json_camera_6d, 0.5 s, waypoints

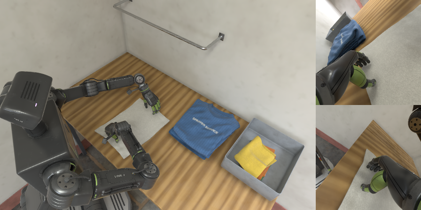R -266 193 1277, 0 64 77, -71 -54 45, 56, tips 14 11 124, 22 82 126, 4 83 126, -13 83 122, -28 86 109. L -49 31 1409, 0 65 76, -72 -53 45, 57, tips 14 -11 124, 22 -82 125, 4 -83 125, -13 -83 121, -28 -86 109. Base. Camera 1924, 0 -65 -76
{"right": {"position": [-0.266, 0.193, 1.277], "rotation": [-0.699, 0.552, -0.454, -0.715, -0.539, 0.446], "gripper": 0.056, "thumb": [0.014, 0.011, 0.124], "index": [0.022, 0.082, 0.126], "middle": [0.004, 0.083, 0.126], "ring": [-0.013, 0.083, 0.122], "little": [-0.028, 0.086, 0.109]}, "left": {"position": [-0.049, 0.031, 1.409], "rotation": [-0.694, 0.546, -0.470, -0.720, -0.525, 0.453], "gripper": 0.057, "thumb": [0.014, -0.011, 0.124], "index": [0.022, -0.082, 0.125], "middle": [0.004, -0.083, 0.125], "ring": [-0.013, -0.083, 0.121], "little": [-0.028, -0.086, 0.109]}, "base": [0.000, 0.000, 0.000]}

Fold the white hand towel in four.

{"right": {"position": [-0.266, 0.197, 1.282], "rotation": [-0.699, 0.553, -0.454, -0.715, -0.539, 0.445], "gripper": 0.056, "thumb": [0.014, 0.011, 0.124], "index": [0.021, 0.082, 0.126], "middle": [0.004, 0.083, 0.126], "ring": [-0.013, 0.083, 0.122], "little": [-0.028, 0.086, 0.109]}, "left": {"position": [-0.048, 0.036, 1.416], "rotation": [-0.694, 0.549, -0.466, -0.720, -0.528, 0.450], "gripper": 0.057, "thumb": [0.015, -0.010, 0.124], "index": [0.021, -0.082, 0.125], "middle": [0.004, -0.082, 0.125], "ring": [-0.013, -0.083, 0.121], "little": [-0.028, -0.086, 0.109]}, "base": [0.000, 0.000, 0.000]}
